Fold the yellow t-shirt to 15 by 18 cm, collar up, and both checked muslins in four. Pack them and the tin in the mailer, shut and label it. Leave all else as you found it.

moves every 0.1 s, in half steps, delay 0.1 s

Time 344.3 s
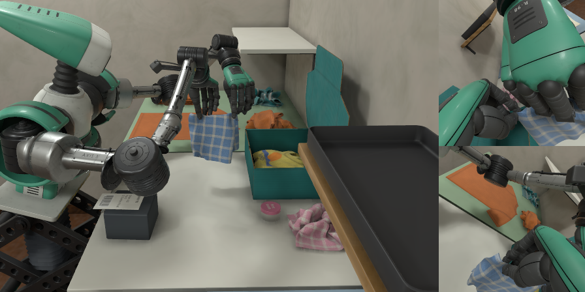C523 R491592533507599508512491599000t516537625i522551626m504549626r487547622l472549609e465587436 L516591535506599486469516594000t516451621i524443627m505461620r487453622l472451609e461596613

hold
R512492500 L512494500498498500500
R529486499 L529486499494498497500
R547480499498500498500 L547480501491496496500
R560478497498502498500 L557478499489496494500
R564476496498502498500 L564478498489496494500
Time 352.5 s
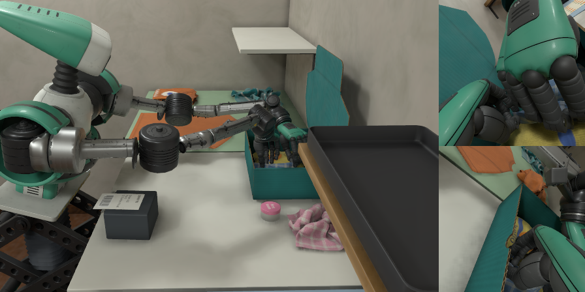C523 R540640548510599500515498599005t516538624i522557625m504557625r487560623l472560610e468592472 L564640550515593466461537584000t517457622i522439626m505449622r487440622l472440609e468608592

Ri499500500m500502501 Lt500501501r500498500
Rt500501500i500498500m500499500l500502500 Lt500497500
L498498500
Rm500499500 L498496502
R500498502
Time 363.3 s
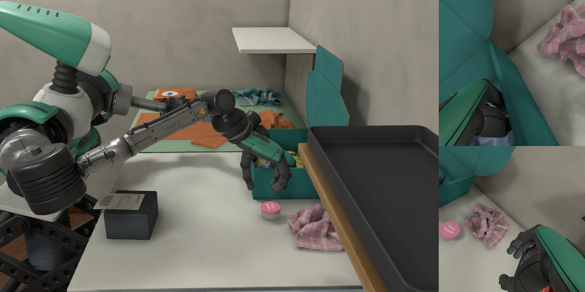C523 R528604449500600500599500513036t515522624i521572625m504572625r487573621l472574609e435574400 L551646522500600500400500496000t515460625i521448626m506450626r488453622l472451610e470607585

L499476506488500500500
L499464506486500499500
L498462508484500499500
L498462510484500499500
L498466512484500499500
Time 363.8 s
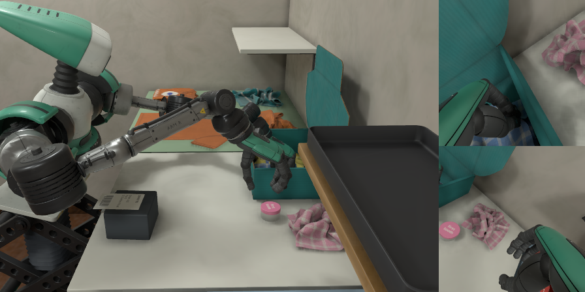C523 R528604449500600500599500513036t515522624i521572625m504572625r487573621l472574609e435574400 L551640523501599490400500496000t515460625i521448626m507450626r488453622l472451610e469607590

L499466514484500501500
L499466514482500501500
L499466516482500499500
L499470516484500499500e491496527
L499474516486500499500
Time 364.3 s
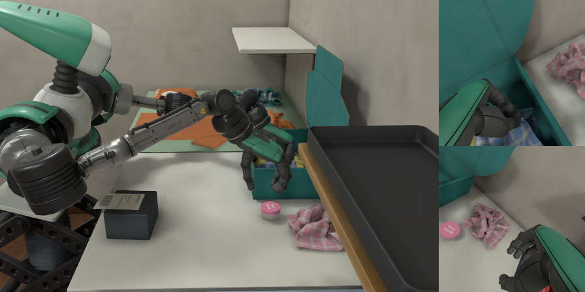C523 R528605449500600500599500513036t515522624i521572625m504572625r487573621l472574609e435574400 L551632526501597476400500496000t515460625i521448626m507450626r488453622l472451610e467608596

L500478512488500500500
L498486510492500500500
L499492506
hold
hold
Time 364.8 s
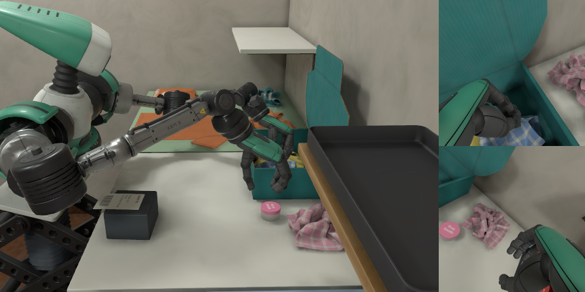C523 R528605449500600500599500513036t515522624i521572625m504572625r487573621l472574609e435574400 L551626529501594466400500496000t515460625i521448626m507450626r488453622l472451610e466607600

hold
hold
L499488514492500500500
L498474530486500499500
L497458546478500500500
L496450552472500499500
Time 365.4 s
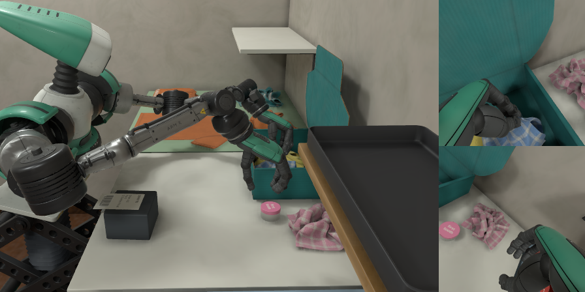C523 R528605449500600500599500513036t515522624i521572625m504572625r487573621l472574609e435574400 L551623531502592461400500496000t515460625i522448626m507450626r488453622l472451610e464607603

L497440548468500498500
L497436538467500500500
L498428522471500501500
L496426509478500500500e500482508
L496422501482500499500
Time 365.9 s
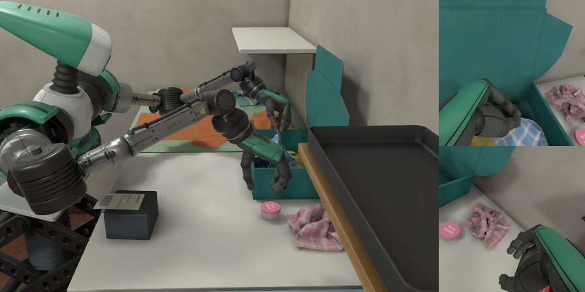C523 R528605449500600500599500513036t515522624i521572625m504572625r487573621l472574609e435574400 L550605541502578437400500496000t515459625i522448626m507450626r488453622l472451610e459607611

L494422499484500499500
L493424497486500499500
L493422497486500499500
L493422495488500500500
L491422494492500500500
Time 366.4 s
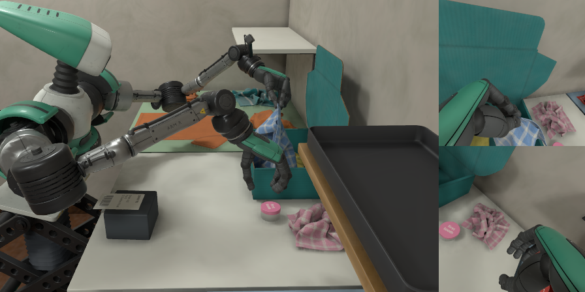C523 R528605449500600500599500513036t515522624i521572625m504572625r487573621l472574609e435574400 L548585540503568427400500496000t515459625i522448626m507450626r488453622l472451610e461602610

L488422489
L486422487498500500500
L485422485498500500500
L479426482496500499500e511458488
L470436476
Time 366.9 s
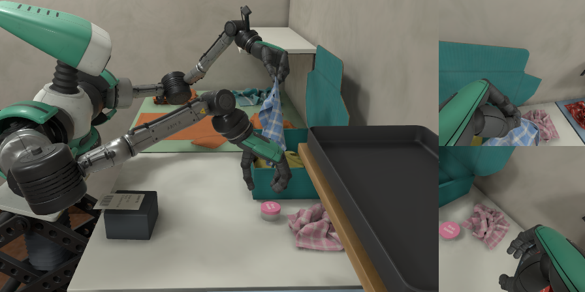C523 R528605449500600500599500513036t515522624i521572625m504572625r487573621l472574609e435574400 L546567537503566425400500496000t515459625i522448626m507450626r488453622l472451610e466593606

L459450470498500500500
L446470465
L436486463
L430496464
L428496464
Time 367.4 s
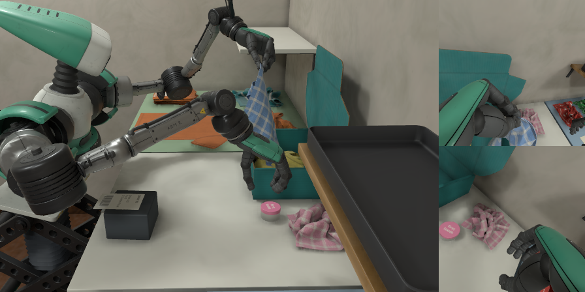C523 R528605449500600500599500513036t515522624i521572625m504572625r487573621l472574609e435574400 L534556529503564424400500496000t515459625i522448626m507450626r488453622l472451610e466588605

L428496464
L429498466
L429500466
L430500464
L431508464e500496502
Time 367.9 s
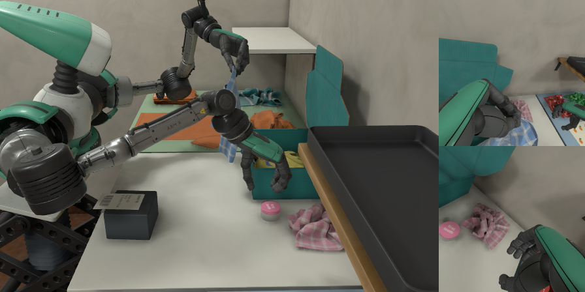C523 R528605449500600500599500513036t515522624i521572625m504572625r487573621l472574609e435574400 L514555519504564423400500495000t515459625i522448626m507450626r488453622l472451610e465589607

L433520465e497500504
L439534468
L444544471
L450556474
L454558475
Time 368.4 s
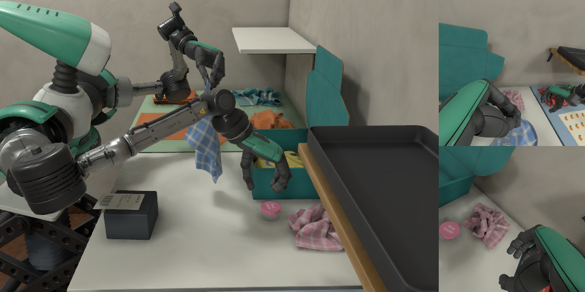C523 R528605449500600500599500513036t515522624i521572625m504572625r487573621l472574609e435574400 L498563510504564423400500495000t515459625i522448626m507450626r488453622l472451610e465591608

L461556478
L467552481
L476540487
L481530490
L491516496
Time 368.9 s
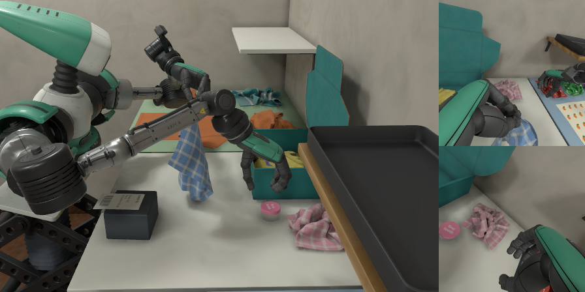C523 R528605449500600500599500513036t515522624i521572625m504572625r487573621l472574609e435574400 L489576505504564423400500496000t515459625i522448626m507450626r488453622l472451610e463598609

hold
L500498500
hold
hold
hold
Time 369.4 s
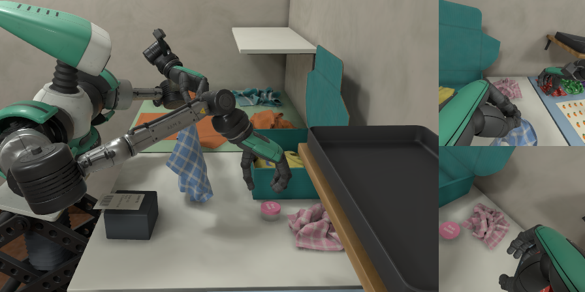C523 R528605449500600500599500513036t515522624i521572625m504572625r487573621l472574609e435574400 L488577505503564424400500496000t515459625i522448626m507450626r488453622l472451610e463599609

hold
hold
hold
hold
hold
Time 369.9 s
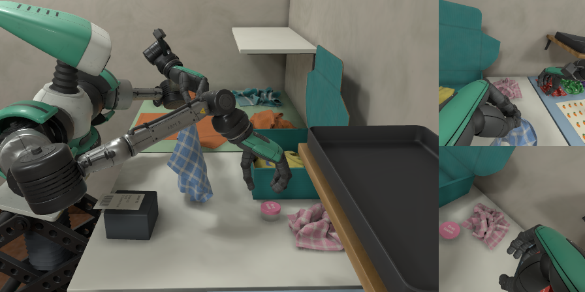C523 R528605449500600500599500513036t515522624i521572625m504572625r487573621l472574609e435574400 L488577505503564424400500496000t515459625i522448626m507450626r488453622l472451610e463599609

hold
hold
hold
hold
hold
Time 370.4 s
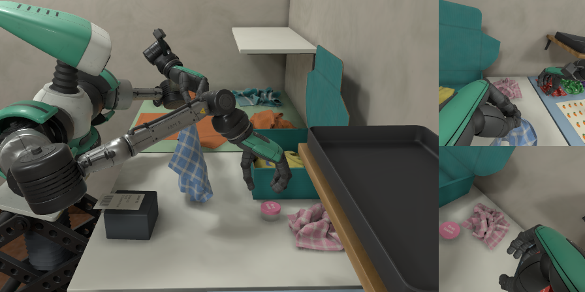C523 R528605449500600500599500513036t515522624i521572625m504572625r487573621l472574609e435574400 L488577505503564424400500496000t515459625i522448626m507450626r488453622l472451610e463599609

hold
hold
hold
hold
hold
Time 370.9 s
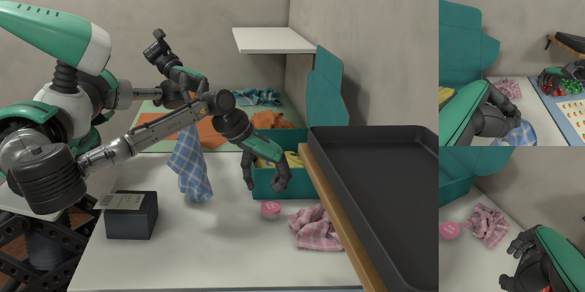C523 R528605449500600500599500513036t515522624i521572625m504572625r487573621l472574609e435574400 L488577505503564424400500496000t515459625i522448626m507450626r488453622l472451610e463599609

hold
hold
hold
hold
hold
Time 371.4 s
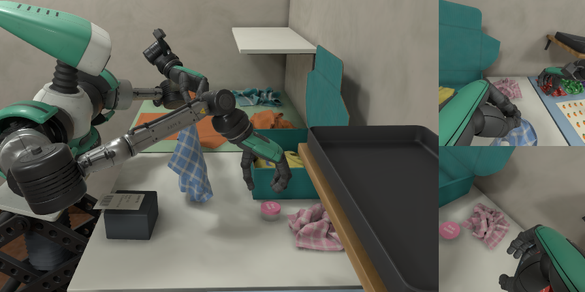C523 R528605449500600500599500513036t515522624i521572625m504572625r487573621l472574609e435574400 L488577505503564424400500496000t515459625i522448626m507450626r488453622l472451610e463599609

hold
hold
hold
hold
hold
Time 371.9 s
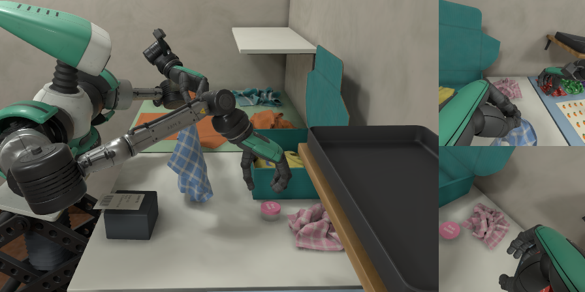C523 R528605449500600500599500513036t515522624i521572625m504572625r487573621l472574609e435574400 L488577505503564424400500496000t515459625i522448626m507450626r488453622l472451610e463599609

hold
L499490506502502498500
L495478513505506495500
L494466523508508491500
L492460529510510490500
L492460533512514488500
L489464537513514486500
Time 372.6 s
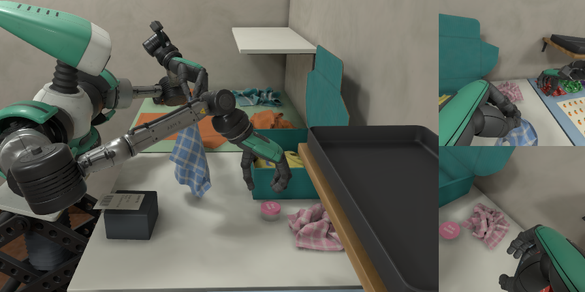C523 R528605449500600500599500513036t515522624i521572625m504572625r487573621l472574609e435574400 L488573508503567426400504500000t515459625i522448626m507450626r488453622l472451610e462595611

L486470540515514485500
L483476544515516485500e480484531
L483486546517516487500
L481496547516516489500
L479502545518514491500
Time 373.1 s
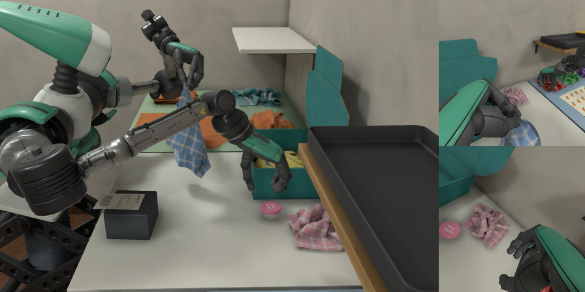C523 R528605449500600500599500513036t515522624i521572625m504572625r487573621l472574609e435575400 L484565520503577436403517516000t515459625i522448626m507450626r488453622l472451610e458591617

L479506545518514491500
L480510541516512493500
L481512535511510494500
L485512526509508496500
L490508519507506497500
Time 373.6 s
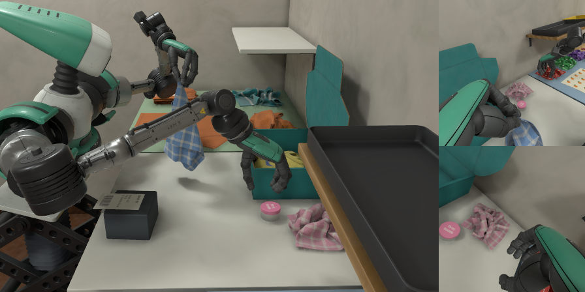C523 R528605449500600500599500513036t515522624i521572625m504572625r487573621l472574609e435575400 L478567532502585447407521530000t514459625i521448626m507449626r488453622l472451610e451592625

L494506509
hold
hold
hold
hold
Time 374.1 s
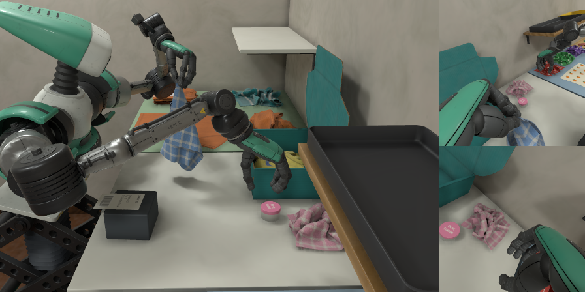C523 R528605449500600500599500513036t515522624i521572625m504572625r487573621l472574609e435575400 L477569534502586450408521533000t514459625i521448626m507449626r488453622l472451610e449593627

hold
hold
hold
hold
hold
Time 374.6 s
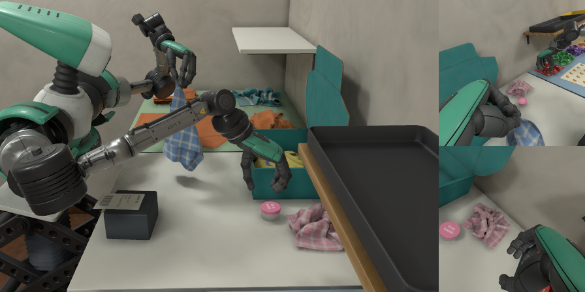C523 R528605449500600500599500513036t515522624i521572625m504572625r487573621l472574609e435575400 L477569534502586450408521533000t514459625i521448626m507449626r488453622l472451610e449593627

hold
hold
hold
hold
hold
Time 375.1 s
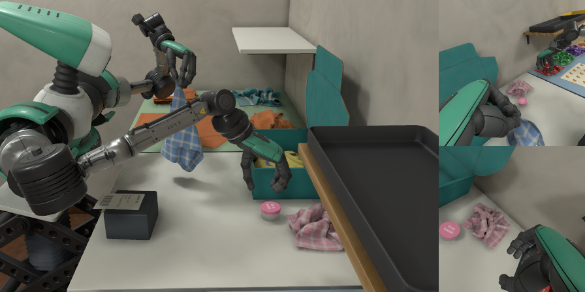C523 R528605449500600500599500513036t515522624i521572625m504572625r487573621l472574609e435575400 L477569534502586450408521533000t514459625i521448626m507449626r488453622l472451610e449593627

hold
hold
L502498498
L505498495 B497501502
L511498488500502498500 B495503505
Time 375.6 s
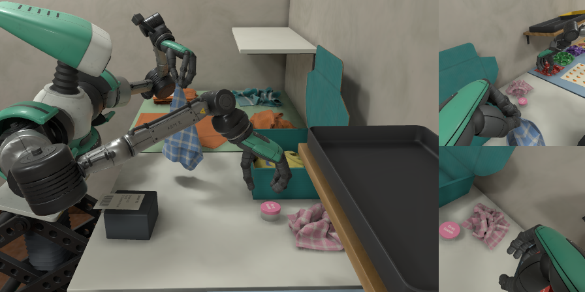C523 R528605449500600500599500513036t515522624i521572625m504572625r487573621l472574609e435575400 L477569534502586450408521533000t514459625i521448626m507449626r488453622l472451610e449593627

L513498484500504498500 B492504507
L518498481 B490505508
L525500476500504500500 B488505509
L526498470500504500500 B487506511
L528498469500504500500 B486506512
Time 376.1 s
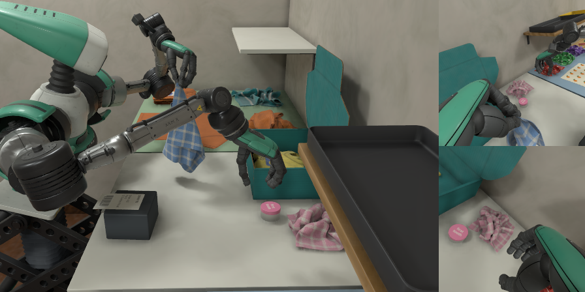C523 R526605455500600500599500515036t515522624i521572625m504572625r487573621l472574609e433574403 L477569534502587450408521533000t514459625i521448626m507449626r488453622l472451610e447593626

L528500469500504500500 B486506512
L528500471498504498500 B487506511
L526498470498504498500 B487506511
L525498474500504500500 B488506510
L518498479 B490505509
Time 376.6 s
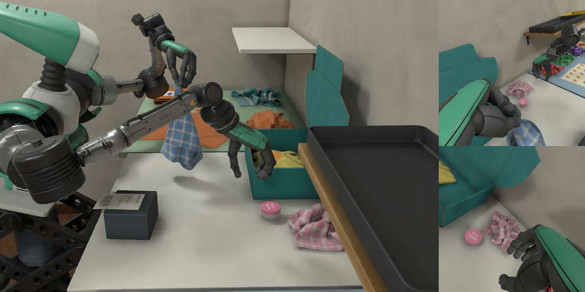C523 R522604463500600500598500519036t515522624i521572625m504572625r487573621l472574609e431574409 L477569534502586450408521533000t514459625i521448626m507449626r488453622l472451610e442593626

L515500485500502500500 B493504507
L512500488 B495502505
B497501502
L503500496
hold
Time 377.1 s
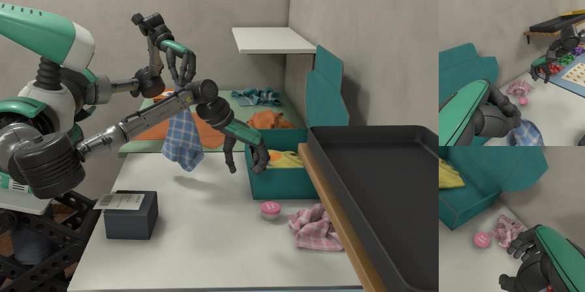C523 R519605470500600500598500522036t515522624i521572625m504572625r487573621l472574609e430575412 L477569535502587450408521532000t514459625i521448626m507449626r488453622l472451610e439592626

hold
hold
L498498500
hold
hold
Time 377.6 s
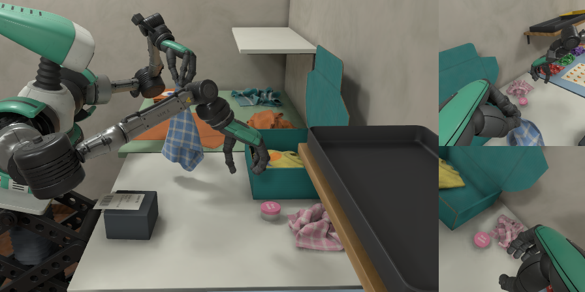C523 R519605469500600500598500522036t515522624i521572625m504572625r487573621l472574609e430575412 L477569534502587450408521532000t514459625i521448626m507449626r488453622l472451610e439592626

hold
hold
hold
hold
hold
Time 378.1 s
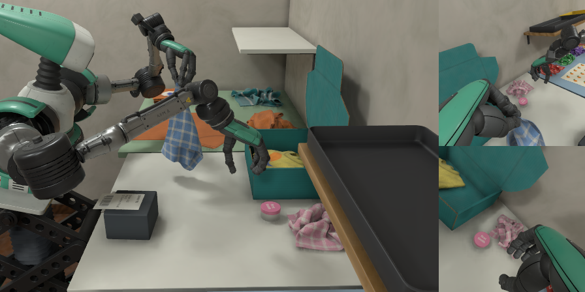C523 R519605469500600500598500522036t515522624i521572625m504572625r487573621l472574609e430575412 L477569534502587450408521532000t514459625i521448626m507449626r488453622l472451610e439592626

R498498502506504499500t500496500i500504500m500504500r501504500l500504500 L504498501500496500500
R495496505512510500500t500493500i500507500m500507500r501507500l500507500 L510496502500490500500
R492494509520516500500 L514496503500484500500
R491492515524520501500l500504500 L517494505500480500500
R488492518526520501500 L519494506500480500500
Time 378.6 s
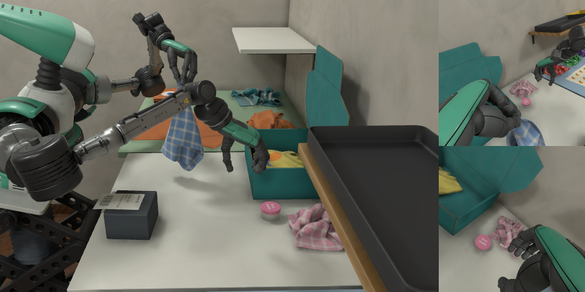C523 R518604471500600508599498515047t515516624i521578626m504578625r488579621l472580609e429575411 L479568535505587450406521526000t514459625i521448626m507449626r488453622l472451610e439591625

R488492520528520501500 L520494504500480498500
R486492520529520499500 L520494504500478498500
R485492524527520499500 L520494504500478500500
R483492523526522501500 L520494504500478500500
R483492527528522501500 L522494504500480500500
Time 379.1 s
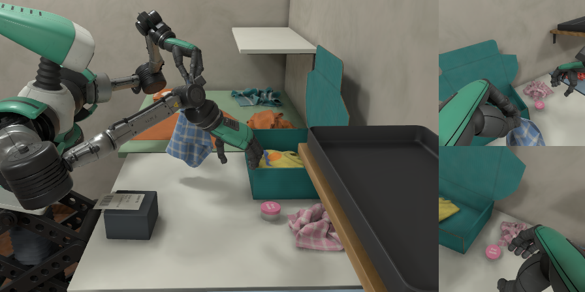C523 R515602477504595532600497496049t515515624i521579625m504579625r488580621l472582609e425577408 L485567536515586452403521508000t515459625i522448626m507450626r488453622l472451610e441588624

R482494529528520501500 L522494504500480498500
R482494531527520499500 L524494505500478500500
R479494533525520497500 L524494505500476500500
R479492535526522493500 L524492505500476500500
R476492540526522491500 L524492505502474500500
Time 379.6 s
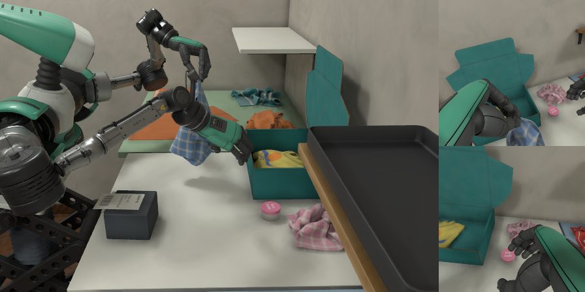C523 R511600486513584552597499477049t515515624i521579625m504579625r488580621l472582609e422579406 L491565537524586456403521489000t515459625i522448626m507450626r488453622l472451610e443584620

R473492546526520491500e494500497 L524492505500474498500
R471494547524520490500e500500500 L524494505500474498500
R471494547522518490500e506500503 L524494505500476500500
R473494548522518490500e515502509 L524492505500476500500
R473492548522518492500e520502510 L522494502500478500500
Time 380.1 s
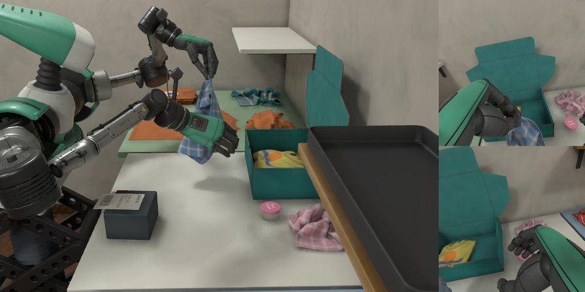C523 R505598496529570565592498461049t515515624i521579625m504579625r488580621l472582609e421580406 L497564539532587462407521469000t515459625i521448626m507450626r488453622l472451610e445579615

R473494546520516494500e524500513 L520494502500480500500
R478494541518514493500e526500515 L518494503500482500500
R481494533513510494500e522498514 L514496503500486498500e502484492
R485496524509506496500 L510498502500490500500e498484498
R494498511505504497500 Le496484501
